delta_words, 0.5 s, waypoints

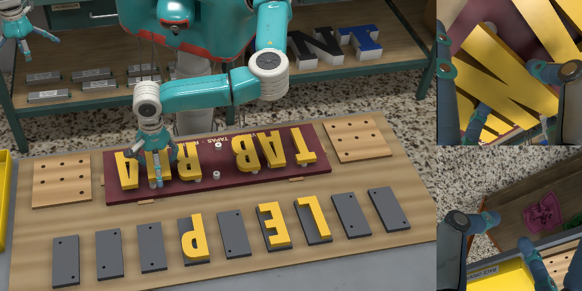R -545 934 1241, 1 100 -3, 51 -3 -86, 30, tips 0 -21 123, 96 0 108, 0 22 123, -96 0 108. L -159 1051 940, 2 100 0, -98 2 -18, 51, tips 0 31 122, 81 0 120, 0 -34 123, -76 0 122. Base. Camera 1115, 0 73 69, 100 0 0

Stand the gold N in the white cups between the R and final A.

R right 1 near 1 tipaway 0 open 1t500500500i500500500m500500500r500500500 L down 16 tipleft 1 close 15t500464477i504500497m500551462r500500500 B500500500
